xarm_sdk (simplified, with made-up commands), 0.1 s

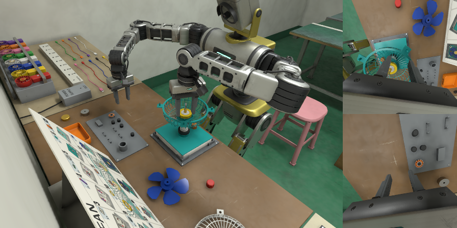R 448 -277 79, 0 0 -100, 100 1 0, 45. L 387 93 209, 0 0 -100, 92 -39 0, 45. Base. Camera 845 585 718, -49 -61 -62, -79 61 2
right.set_servo_cartesian([448.1, -277.2, 79.5, -179.7, 0.0, 90.3])
right.set_gripper_position(349)
left.set_servo_cartesian([387.2, 93.0, 208.8, -179.9, -0.2, 66.7])
left.set_gripper_position(350)
base.move(0.0, 0.0, 0.0)

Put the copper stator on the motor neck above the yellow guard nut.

right.set_servo_cartesian([447.8, -276.3, 52.5, -179.9, -0.1, 90.4])
left.set_servo_cartesian([424.8, 134.6, 210.8, -179.9, -0.2, 77.3])
left.set_gripper_position(291)
base.move(0.1, 0.0, 0.0)
